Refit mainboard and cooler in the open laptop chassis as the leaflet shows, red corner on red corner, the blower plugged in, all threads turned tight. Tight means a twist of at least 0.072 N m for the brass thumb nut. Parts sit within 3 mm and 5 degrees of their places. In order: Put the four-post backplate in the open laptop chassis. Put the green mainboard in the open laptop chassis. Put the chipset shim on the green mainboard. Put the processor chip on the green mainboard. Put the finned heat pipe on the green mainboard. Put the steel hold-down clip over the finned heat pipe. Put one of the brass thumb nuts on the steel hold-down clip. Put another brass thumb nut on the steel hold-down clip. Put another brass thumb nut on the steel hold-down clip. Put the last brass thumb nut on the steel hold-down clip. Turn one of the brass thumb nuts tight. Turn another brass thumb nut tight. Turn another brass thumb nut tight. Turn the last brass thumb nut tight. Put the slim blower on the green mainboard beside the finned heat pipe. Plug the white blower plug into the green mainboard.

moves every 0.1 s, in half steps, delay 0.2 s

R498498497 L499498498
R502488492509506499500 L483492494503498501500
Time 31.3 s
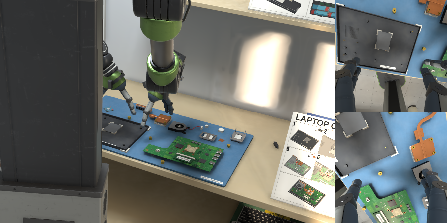C529 R505730658500600506567496574126t500425646i512574647m488574647e508653584 L466719651505600503596496471126t500575645i512426647m488426647e411658576

R506472483523514500500 L459484489508496502500
R514448469535526501500 L427472482515492503500
R519422452543540503500 L402462473521488504500
R524400442545550506500 L383454468524486505500
R528384436544558512500 L368450467525484504500
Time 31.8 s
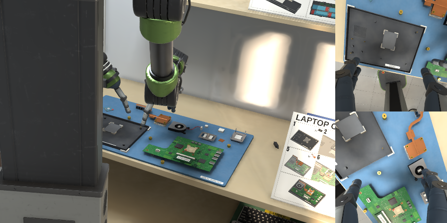C529 R507725656501598519573487567126t500425646i512574647m488574647e508659574 L458717650504600508596499474126t500575645i512426647m488426647e407661571

R531374434542560517500 L361448467528484505500
R533372433545562523500 L357448467528482505500
R533372433550560527500 L357448467530482504500
R535374432554556529500 L357448467530482504500
R530382436554550529500 L356446465530484504500
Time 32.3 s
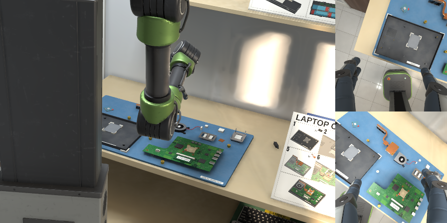C529 R513701644505588548595481525126t500425646i512574647m488574647e505670544 L430706644499596528599505486126t500575645i512426647m488426647e396669551

R526404448544540525500 L356446465532484503500
R519432464534528520500 L354448466532484503500
R511462480 L355448468531484501500
R505484493 L356448470531484501500
R502494499503502501500 L358448469531484501500
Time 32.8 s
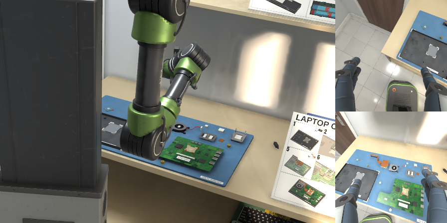C529 R519679633509570571600496491126t500425646i512574647m488574647e497670520 L400694638494588548600507499126t500575645i512426647m488426647e391671531

L358448469532484500500
L359450468531484498500
L369452469529486497500
L391462475524490498500
L421472483518492499500
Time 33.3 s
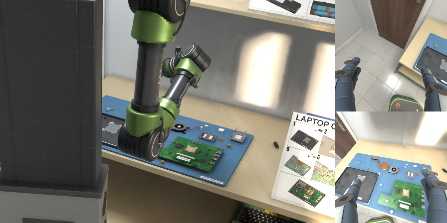C529 R519678633509568573599497489126t500425646i512574647m488574647e496670518 L370683632489575565599504511126t500575645i512426647m488426647e396670523

R501500497 L456484491
hold
hold
hold
hold
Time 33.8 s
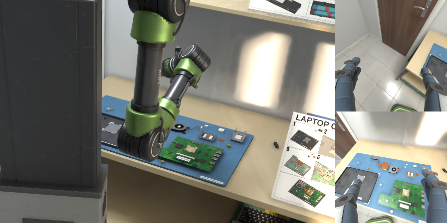C529 R519678633510568573599497489126t500425646i512574647m488574647e495670518 L357679630487568572599502516126t500575645i512426647m488426647e398670525

hold
hold
R500498496 L500500496
hold
hold
L501498497
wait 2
B502501497
B508504487
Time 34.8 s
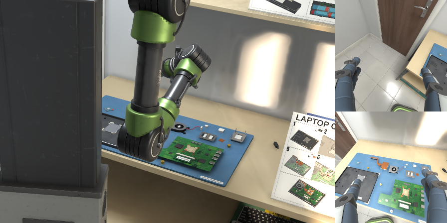C529 R519678632510568573599497489126t500425646i512574647m488574647e495670518 L357679630487568572599502516126t500575645i512426647m488426647e398670525

B518509472
B529514455
B538518442
B543521434
B545521431
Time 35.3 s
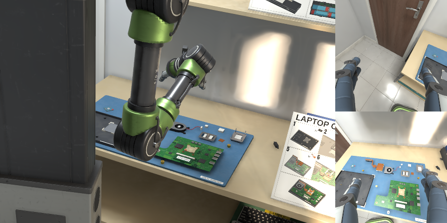C529 R527678632517568572598498480126t500425646i512574647m488574647e493670521 L365678645494568573600502506126t500575645i512426647m488426647e396670535

B544520431
B540518437
L506494491501500501500 B533516448
B524511463
R499498492 B513506479
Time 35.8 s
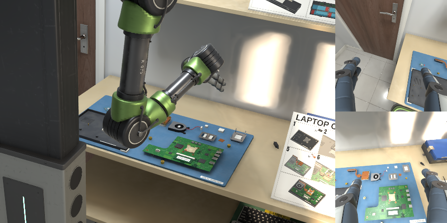C529 R545678635533568565590497457126t500425646i512574647m488574647e485670533 L391679687512569572598502482126t500575645i512426647m488426647e395670570

hold
hold
L499496492
hold
hold
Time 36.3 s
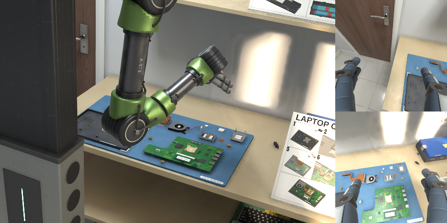C529 R549678633537568563588497452126t500425646i512574647m488574647e483670536 L398678693515568572597503477126t500575645i512426647m488426647e397670580

hold
hold
hold
hold
hold
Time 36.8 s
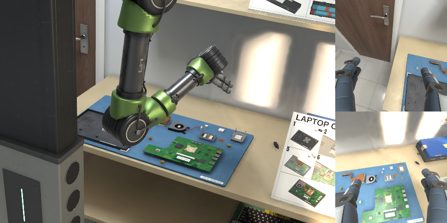C529 R549679634537568563588497452126t500425646i512574647m488574647e483670537 L398679694515568571597503477126t500575645i512426647m488426647e396670580

E509502
R500500500 L500500500 E532509
E562517
E584523
E587524
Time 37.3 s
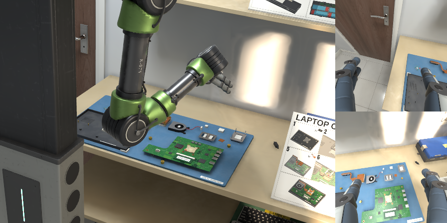C529 R549678633537568563588497452126t500425646i512574647m488574647e483670537 L398679693515568571597503477126t500575645i512426647m488426647e396670580

E567518
hold
hold
hold
hold
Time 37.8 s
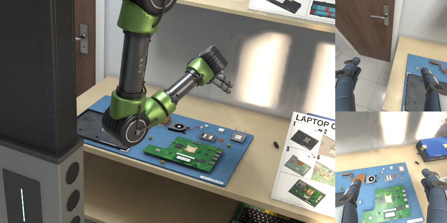C529 R549678634537568563588497452126t500425646i512574647m488574647e483670537 L398679693515568571597503477126t500575645i512426647m488426647e396670580

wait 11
R503500501498500501500t500501500i500499500m500499500
R518504513489500506500t500509500i500491500m500491500
R540512529479498511500t500512500i500488500m500488500
R570524552465496518500t500511500i500489500m500489500
R592538569455496521500t500510499i500490499m500490499
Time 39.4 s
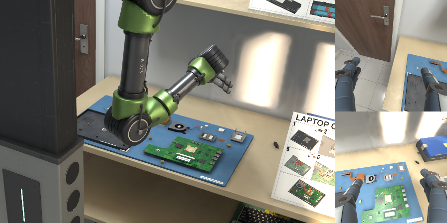C529 R551679635536571561588497452121t500430646i512568647m488568647e485670538 L398679693515568571597503477126t500575645i512426647m488426647e396670580

R606552578454498520500t500511500i500489500m500489500
R603564577457498513500t500511500i500489500m500489500
R598576571464498510500t500512500i500488500m500488500
R589582567468496508500t500511497i500489496m500489496
R577580557466496513500t500511493i500489492m500489492
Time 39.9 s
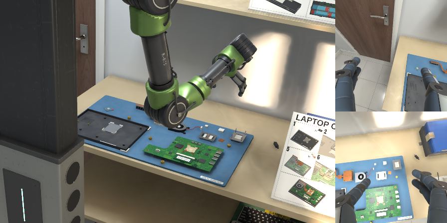C529 R570690649524590538589495455087t500447646i512551647m488551647e511668562 L399679694515568571597503477126t500575645i512426647m488426647e396670580

R564572550463498519500t500512487i500487486m500487486
R555564541461498525500t500508495i500497500m500497500
R544554533464498526500t500513497i500492499m500492499
R534542525466498527500t500504494i500497494m500497494
R518526513476498519500t500507496i500493495m500493495
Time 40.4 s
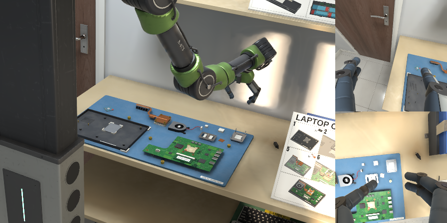C529 R586706660511599513591496459055t500464636i512536639m488536639e532654583 L398679693515568571597503477126t500575645i512426647m488426647e396670580

Rt500494499i500505499m500505499
R498504496t500498500i500502500m500502500
Rt500506496i500495497m500495497
Rt500500496i500498495m500498495
Rt500504498i500497499m500497499
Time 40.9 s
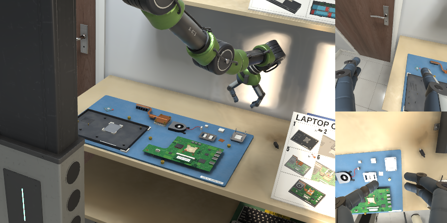C529 R589711663500600500592500460049t500467633i512533635m488533635e545638596 L398679693515568571597503477126t500575645i512426647m488426647e396670580

Rt500496499i500503498m500503498
R497508499i500502499m500502499e502506504 L500510500e499510503
R497522499e502520504 L499524498e499524503
R496540497e502536504 L498540496e498540501
R498554496t500499500e505542504 L496554497e500550500
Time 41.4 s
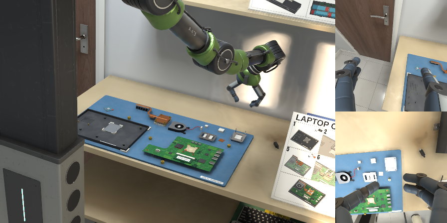C529 R589712663500600500592500460046t500468630i512531631m488531631e545638596 L398679693515568571597503477126t500575645i512426647m488426647e396670580

R499560498e505544506 L497562499e499552498
R499558498e505546504 L497560499e500554500
R499554498e503548505 L499556498e500554500
R498552496e502550504 L499552498e498554501
R498550496e502550504 L499550498e499554503
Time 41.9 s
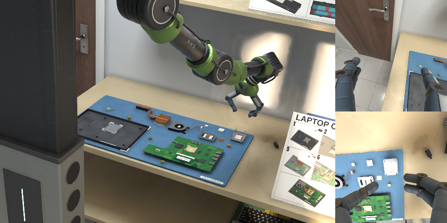C529 R589724663500600500592500460048t500467630i512532631m488532631e545647596 L398691693515568571597503477126t500575645i512426647m488426647e397680579

R496550497e502550504 L499550498e499554503
R497548499e502550504 L499550498e499554503
R497550499e502550504 L497552499e499554503
R499548498e501550502 L497550499e499554503
R499540498e500554500 L497540499e497554506
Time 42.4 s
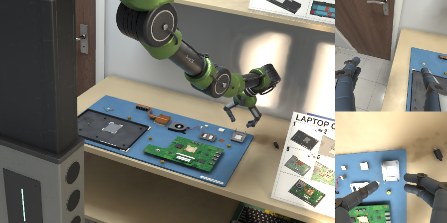C529 R589735663500600500592500460048t500467630i512532631m488532631e545658596 L398702693515568571597503477126t500575645i512426647m488426647e396691579

R498524496e500540500 L499526498e497540506
Re500522500
hold
L498500496
hold
